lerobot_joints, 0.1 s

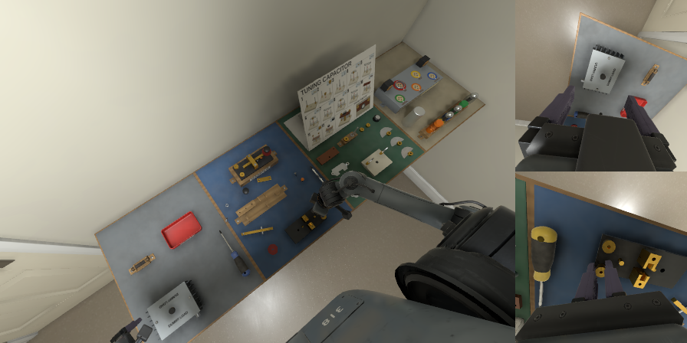R joints -23 40 -14 97 -49 -50 47, 223 -347 33, 0 0 -100, -45 90 0, 17. L joints -33 -3 8 134 55 -100 35, 221 325 219, 11 -9 -99, 99 14 10, 94. Torso joints 650. Base. Head -36 69. Camera 205 -33 956, 29 -22 -93, -59 -81 0
{"right_j1.pos": -22.6, "right_j2.pos": 40.3, "right_j3.pos": -14.1, "right_j4.pos": 97.2, "right_j5.pos": -48.9, "right_j6.pos": -49.9, "right_j7.pos": 47.0, "right_grip.pos": 19, "left_j1.pos": -32.8, "left_j2.pos": -2.9, "left_j3.pos": 8.1, "left_j4.pos": 134.2, "left_j5.pos": 55.3, "left_j6.pos": -99.7, "left_j7.pos": 34.8, "left_grip.pos": 100, "t1.pos": 650.4, "forward.pos": 0.0, "left.pos": 0.0, "turn_left.pos": 0.0, "pan.pos": -36.4, "tilt.pos": 68.7}

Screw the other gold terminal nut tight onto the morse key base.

{"right_j1.pos": -25.3, "right_j2.pos": 33.0, "right_j3.pos": -5.5, "right_j4.pos": 97.0, "right_j5.pos": -50.1, "right_j6.pos": -54.2, "right_j7.pos": 65.5, "right_grip.pos": 9, "left_j1.pos": -32.8, "left_j2.pos": -2.9, "left_j3.pos": 8.1, "left_j4.pos": 134.2, "left_j5.pos": 55.3, "left_j6.pos": -99.7, "left_j7.pos": 34.8, "left_grip.pos": 100, "t1.pos": 650.6, "forward.pos": 0.1, "left.pos": 0.1, "turn_left.pos": 0.0, "pan.pos": -36.3, "tilt.pos": 68.7}
